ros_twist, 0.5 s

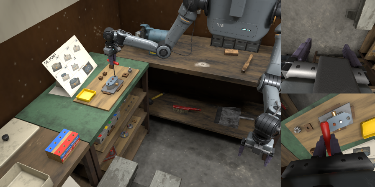R 268 -707 195, 0 0 -100, 100 -9 0, 18. L 579 276 162, 0 0 -100, 0 -100 0, 94. Base. Camera 1337 219 1044, -65 -43 -63, -52 85 -5

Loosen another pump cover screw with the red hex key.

right_twist: {linear: {x: 0.063, y: 0.009, z: 0.007}, angular: {x: 0.00, y: 0.00, z: -1.62}}
right_gripper: {position: 0.000}
left_twist: {linear: {x: 0.000, y: 0.000, z: 0.000}, angular: {x: 0.00, y: 0.00, z: 0.00}}
left_gripper: {position: 0.094}
cmd_vel: {linear: {x: 0.000, y: 0.000}, angular: {z: 0.000}}
